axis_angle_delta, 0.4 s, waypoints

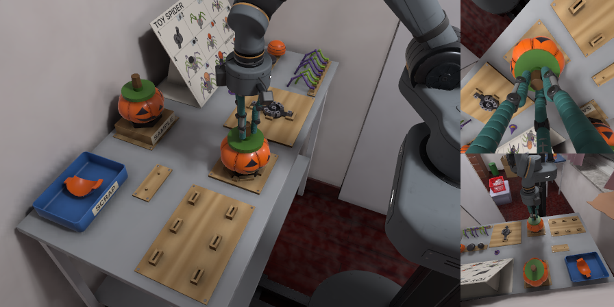R 504 -51 143, 0 0 -100, -1 100 0, 24. Base. Camera 257 576 757, 29 -63 -72, -91 -42 0

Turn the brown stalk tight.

position: 0.0 0.0 0.0; rotation: 0.00 0.00 -1.00 51.3; gripper: 0.0
base: 0.0 0.0 0.0
